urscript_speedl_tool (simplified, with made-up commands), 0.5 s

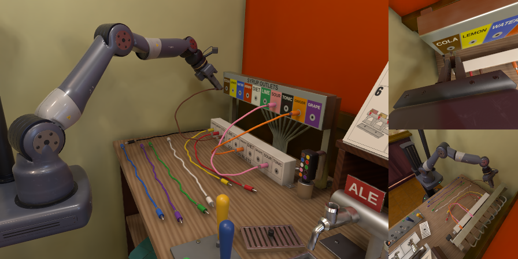R 105 213 1221, 61 75 26, 40 0 -92, 13. Base. Camera 1335, 0 32 95, 100 0 0

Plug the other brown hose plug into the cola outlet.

speedl(in_tool([0.006, 0.001, 0.008, 0.00, 0.00, 0.00]), a=5)
rq_move(255)
set_base([0.000, 0.000, 0.000])
